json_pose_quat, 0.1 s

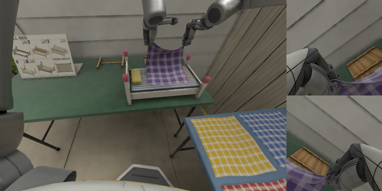R 789 -175 278, 23 7 -97, 95 21 24, 0, tips 18 46 133, 26 55 136, 7 47 133, -12 51 132. L 744 31 285, 24 4 -97, -95 -21 -24, 0, tips 17 -42 133, 26 -51 135, 5 -49 134, -11 -51 131. Base. Head 6 48. Camera 135 7 520, 66 7 -75, 11 -99 0
{"right": {"position": [0.789, -0.175, 0.278], "rotation": [0.069, 0.619, 0.776, 0.099], "gripper": 0.000, "thumb": [0.018, 0.046, 0.133], "index": [0.026, 0.055, 0.136], "middle": [0.007, 0.047, 0.133], "ring": [-0.012, 0.051, 0.132]}, "left": {"position": [0.744, 0.031, 0.285], "rotation": [0.090, -0.772, 0.623, -0.084], "gripper": 0.000, "thumb": [0.017, -0.042, 0.133], "index": [0.026, -0.051, 0.135], "middle": [0.005, -0.049, 0.134], "ring": [-0.011, -0.051, 0.131]}, "base": [0.000, 0.000, 0.000], "head": [0.105, 0.837]}

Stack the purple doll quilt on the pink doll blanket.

{"right": {"position": [0.781, -0.177, 0.273], "rotation": [0.067, 0.619, 0.776, 0.097], "thumb": [0.022, 0.077, 0.117], "index": [0.019, 0.032, 0.125], "middle": [0.006, 0.041, 0.129]}, "left": {"position": [0.735, 0.029, 0.279], "rotation": [0.088, -0.773, 0.624, -0.080], "thumb": [0.020, -0.071, 0.119], "index": [0.019, -0.033, 0.126], "middle": [0.005, -0.041, 0.130]}}
